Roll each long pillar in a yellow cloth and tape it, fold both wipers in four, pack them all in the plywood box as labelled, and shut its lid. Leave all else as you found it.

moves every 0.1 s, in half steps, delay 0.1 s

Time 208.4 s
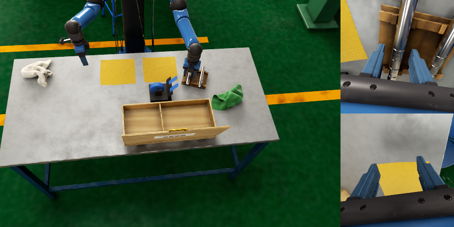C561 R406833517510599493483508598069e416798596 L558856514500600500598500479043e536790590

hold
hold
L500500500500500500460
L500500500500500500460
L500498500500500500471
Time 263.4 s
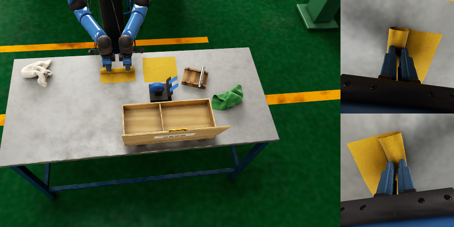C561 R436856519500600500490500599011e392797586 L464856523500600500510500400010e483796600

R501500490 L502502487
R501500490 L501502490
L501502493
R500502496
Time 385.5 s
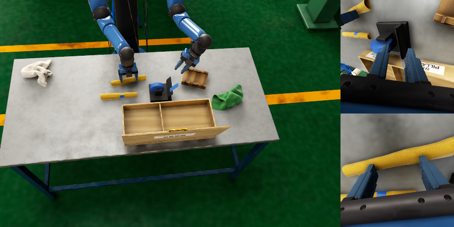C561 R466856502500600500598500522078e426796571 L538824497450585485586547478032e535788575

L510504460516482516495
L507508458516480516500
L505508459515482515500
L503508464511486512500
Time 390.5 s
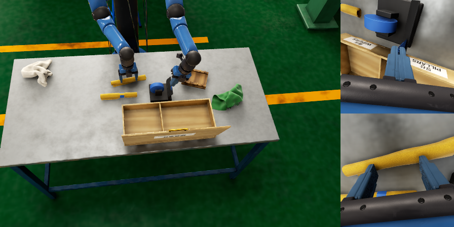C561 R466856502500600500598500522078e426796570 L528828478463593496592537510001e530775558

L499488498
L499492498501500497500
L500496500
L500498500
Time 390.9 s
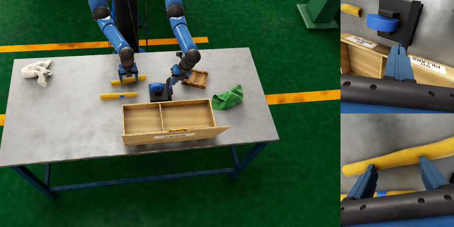C561 R466856502500600500598500522078e426796570 L528826478465594496593535510001e529775558

hold
hold
R500490500499496498494 L498500517499498503500
R499476498499492498490 L497498536500494504500
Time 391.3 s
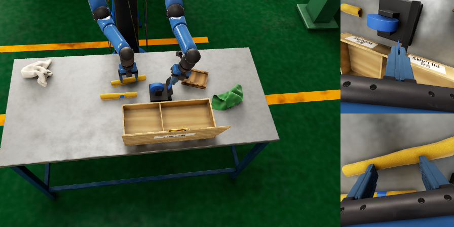C561 R466856502500600500597500522078e426796571 L528825479465593496593536510001e529777559

R496472497500484500488 L495498557498490505500
R496476497500478500483 L490498569499488507500
R496482497500476500500 L486500571499486507500
R495486496500474500495 L481498562498486508500
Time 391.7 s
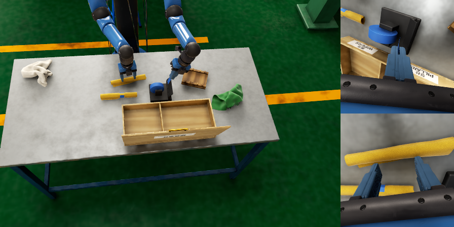C561 R466851501500600500594500535061e426796570 L527825491461592492590540517001e527789573

R494490494500474500500 L478500553499484510500
R495492496500474500495 L477502542499480510500
R494494497500476500500 L475504534498474508500
R494494497500476500495 L471504531498472508500
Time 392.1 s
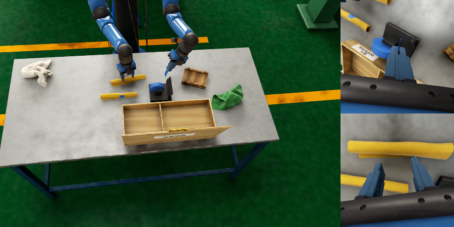C561 R465848500500600500585500553051e426796570 L522825502457589484584546529001e524796586

R495494498500474500500 L467506532496472509500
R495492498500474500495 L465506528496472509500
R495494498500476500500 L463506524496472509500
R495496496500476500495 L460508519496472509500
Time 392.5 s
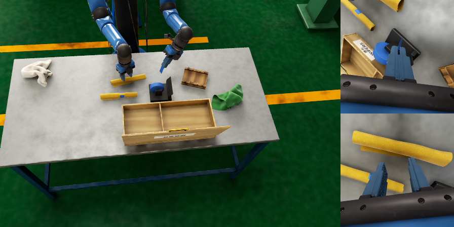C561 R464847499500600500573500568041e426796569 L515826508456585472573552545001e519802599

R495498496500474500500 L457510514495472507500
R496498497500474500495 L457510512494472506500
R496498497500474500500 L452510512494472506500
R496498497500476500496 L448512512494472506500
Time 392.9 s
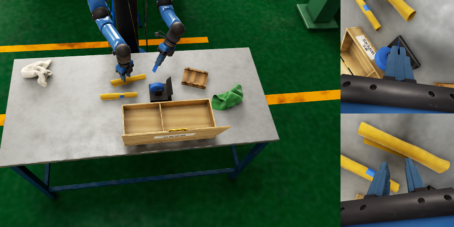C561 R463847499500600500558500581031e425795569 L505829511459582459559557557001e515804612

R497498499500476500500 L445512512494470506500
R497498499503474501496 L444512510494470506500
R497498499504474500500 L443514508494472506500
R499498498504476500497 L445514507493472504500
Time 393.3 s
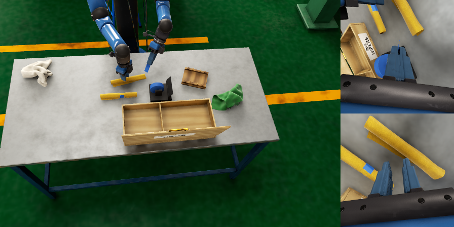C561 R462846498500600502541498591023e426795568 L493831514467579448543562566001e513805623

R497500499504476500500 L447514506493470504500
R496500497506476499496 L451514506494472506500
R496500497506476499500 L457512505493472504500
R497498499504476500497 L462512505492472502500
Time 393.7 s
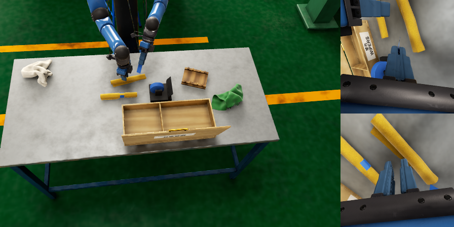C561 R462846498500600506524494597016e426794565 L482835515477575438526566570001e514805628

R497498499504474500500 L462512505490472503500
R499498498504474500497 L463510504490470503500
R499500498504476500500 L465510503491470500500
R497500499506476499500 L468510504491472500500
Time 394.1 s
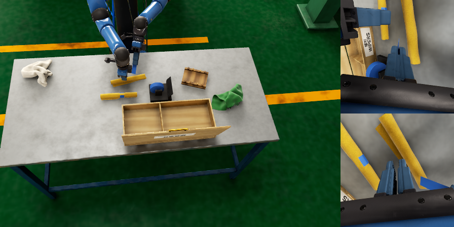C561 R461846498498600509504491599010e427792563 L474837516492570429510571569001e515805627

R497498499506476499500 L470510503492472502500
R498498501504476498490 L471510502492472502500
R500500500504476498500 L474510503491470500500
R499500498504476500500 L477508503491472500500
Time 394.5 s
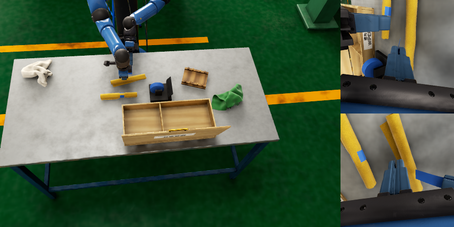C561 R461846497498599513486487598000e427791562 L467840516507565425496576565001e512805622

R499498498504480500500 L481506503494478501500
R500498500503486501500 L488504502496484502500
R500500500502492499500 L494502501498490501500
hold
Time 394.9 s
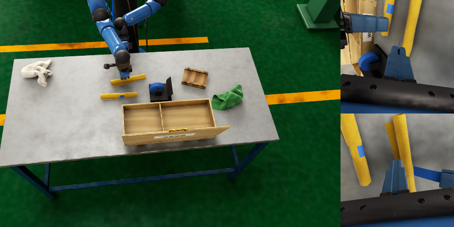C561 R461846497496599515473484595000e428790560 L463841517519562424486579560001e508805618

hold
hold
R498502505 L501502502
R494506510 L500506504498500501500
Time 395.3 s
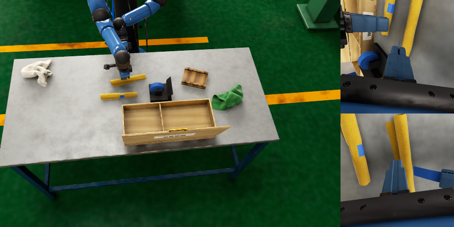C561 R460846497496599515472484595000e428791560 L463841517519562424485579560001e508805618

R492510515 L499508507497498499500
R492514518 L498508508497498499500
R493516520 L497508506
R494518519 L498506505
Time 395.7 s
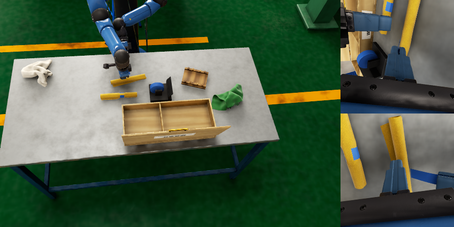C561 R459849501496599515472484595000e426793564 L463843518520561423485579559001e509805619

R495518516
R495520516 L500500500500498500500
R498518513
R498514508
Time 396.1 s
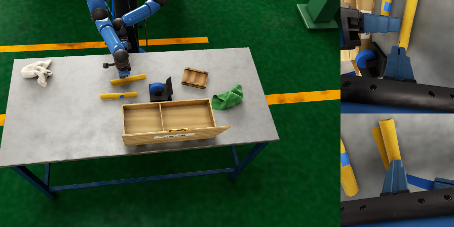C561 R458853504496599515472484595000e425795567 L463843518521561423485580559001e508805619

R498512505
R499510503
R501508502
R500506500
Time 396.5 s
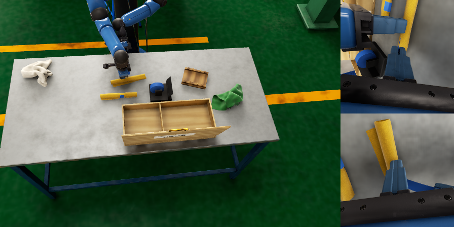C561 R458856505496599515472484595000e425795568 L463843518521561423485580559001e508805619

R501506497
hold
R502506495
R503506489
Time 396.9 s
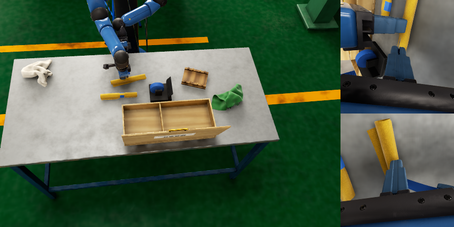C561 R458856504496599515472485595000e425795567 L463843519521561423485580559001e508805619

R503506489
R503506489
R503506489
R501506490
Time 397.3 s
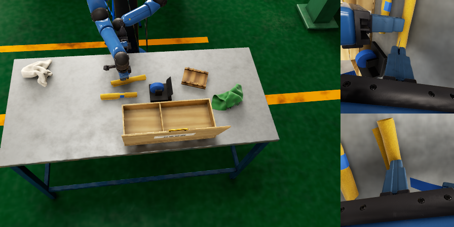C561 R459856502496599515472485595000e426793564 L463843519521561423484580559001e508805619

R501506490
R503506489
R503506489
R503506489
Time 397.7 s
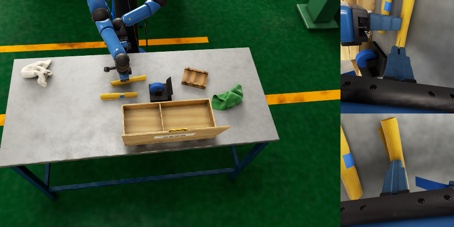C561 R459856500496599515472484595000e427792562 L463843519521561423484580559001e508805619

R501506490
R501506493
hold
hold
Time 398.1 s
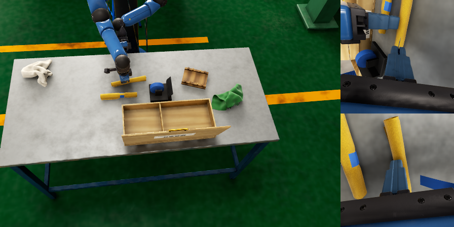C561 R460856498496599515472484595000e428791560 L463843518521561423484580559001e508805619

hold
R498500501 L501500497
R498494501 L501500493
R500484500 L501500490
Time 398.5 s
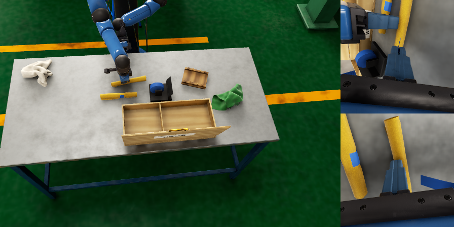C561 R460856498496599515472484595000e428791561 L463843518521561423484580559001e508805619

R504476500 L501500488
R510474501501500502500 L502500487
R513474502 L502500487498498501500
R516478505 L502502487
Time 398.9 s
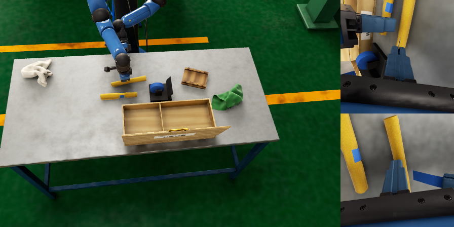C561 R461851498495599515472484595000e429790560 L464843515521561423484580559001e507805617

R518484508503500501500 L502504487500498500500
R516492512 L502504487
R515498515 L501504488
R511502517 L501504490
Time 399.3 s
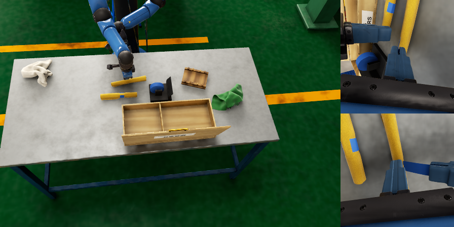C561 R465848500495598517472483595000e430790561 L464844512522560423484580558001e506804616

R508502514 L502502495
R505502509
hold
hold
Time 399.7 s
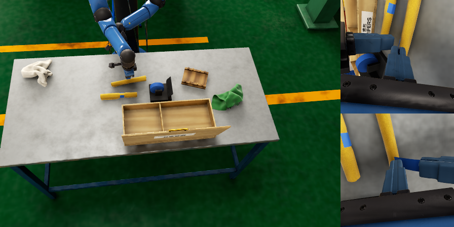C561 R466848502495598517472483595000e430791562 L464845511522560423484580558001e505804615

hold
hold
R499504503 L500502500
R499508503 L500504500497500499500
R499510503 L499504498
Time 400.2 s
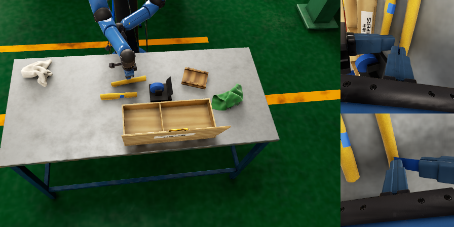C561 R466850502495598517472483595000e430791562 L464845511522560423484580558001e505804615

R499510503 L500504500497500499500
R498512505 L500504500
R500510504 L500504500497500499500
R499510503 L501504497496500500500
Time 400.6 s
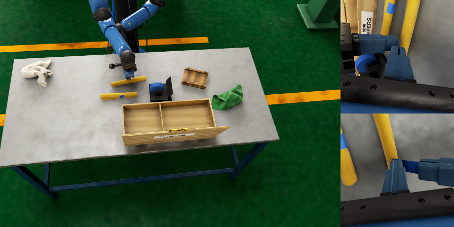C561 R466852503495598517472483595000e430791563 L464846511522558422484581556001e505804615

R498510501 L502504499
R498510501 L500504500497498499500
R501510502 L500504500
R501510502 L500504500497500499500
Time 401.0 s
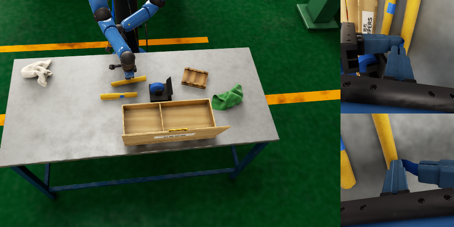C561 R466854503495598517472483595000e430792563 L464847511523557421484582554001e505804615

R500510500 L500504500
R500508500 L500504500497500499500
R498506501 L500504500497500499500
R499506503
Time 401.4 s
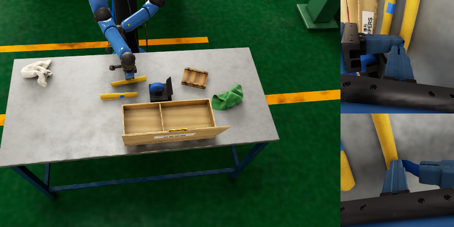C561 R466855503495599516472483595000e430791563 L464848511523555420485584553001e505804615

hold
hold
R500506500 L500500496
R501506497 L502500495
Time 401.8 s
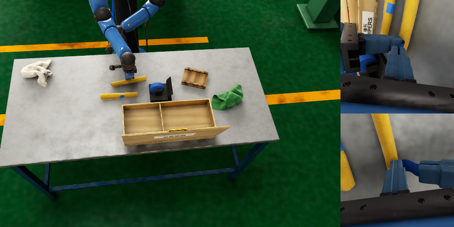C561 R466855503495599516472483595000e430791563 L464848511523555420485584553001e505804615

R501508493 L502500492
R501508490 L503500489
R503508489 L504500486
R503508489 L504500486
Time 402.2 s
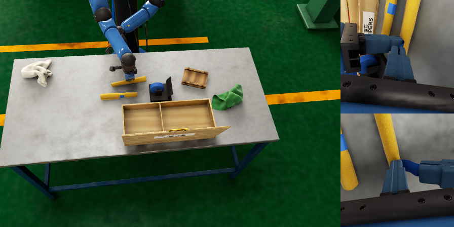C561 R467856501495599516472483595000e431790561 L465848509523555420485584553001e504804614

R501508490 L503502489
R501508490 L503502489
R501508490 L503500489
R502508487 L502498487
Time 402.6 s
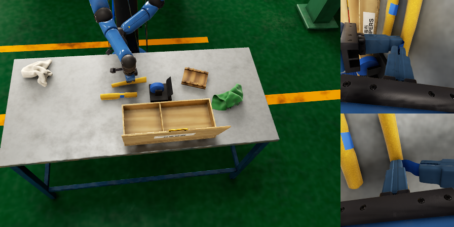C561 R467856498495599516472483595000e432788558 L466849506523555420485584553001e504804613

R502506487 L502500487
R501506490 L503500489
R501506493 L502500492
R502504495 L502500495
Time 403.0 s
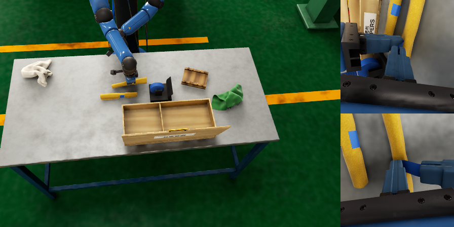C561 R468856496495598517472482594000e433786555 L466849504523555420485584553001e503804612

hold
hold
R498504501
hold
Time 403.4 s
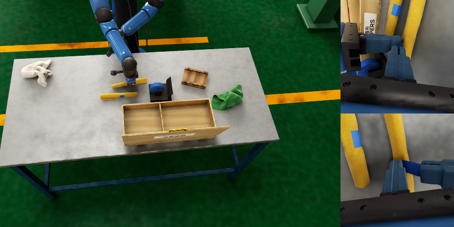C561 R468856496495598517472483594000e434785555 L467849504523555420485584553001e503804611

L500498500498500501517
hold
L499500498500500500500
hold
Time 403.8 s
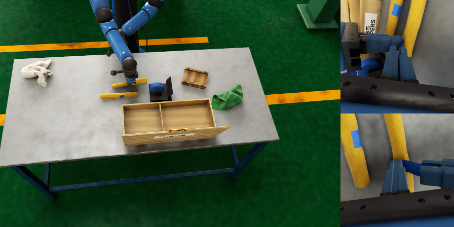C561 R468856496495598517472483595000e433785555 L466849503523555419485584552018e503804611

L500500500
hold
hold
L497496506
L493492513
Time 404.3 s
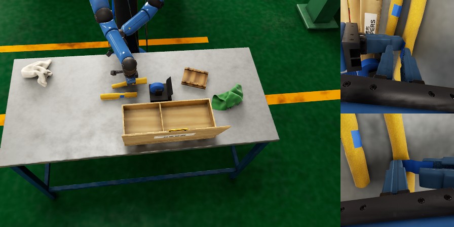C561 R468856496495598517472483595000e433785555 L466849504523555420485584553018e503804612

L494486519
L495482525500502500500
L499482528505506502500
L501484527510508501500
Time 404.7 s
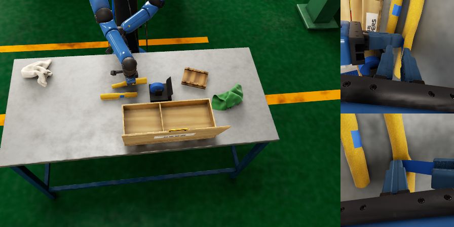C561 R468856496495598517472483595000e433785555 L465846508522555420485583553018e506804615

L506484524513510502500
L509486525513510502500
L510486519510508501500
L510490515507506501500
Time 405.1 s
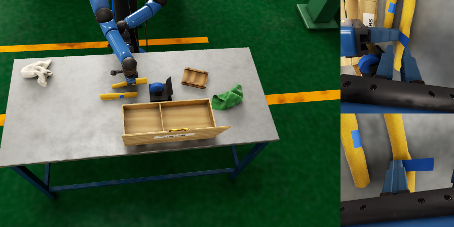C561 R468856496495598517472483595000e433785555 L467842514515562423488578561018e510805620

hold
L501498502501502502500
hold
hold
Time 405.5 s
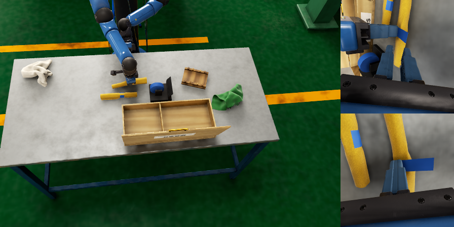C561 R468856496495598517472483595000e433785555 L468841515513564425489576564018e511805621

hold
hold
L517496511
L537490526502498499500
L554482541504498500500
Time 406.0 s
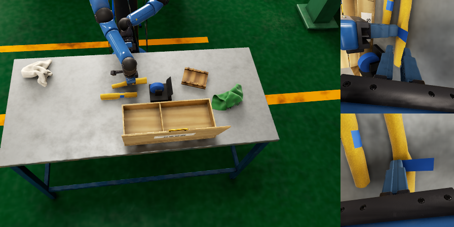C561 R468856495495598517472483595000e433785555 L470840517513565425489576564018e514805624

L566476546504500500500
L566476537505502497500
L559478525506504494505
L551480514512506489500
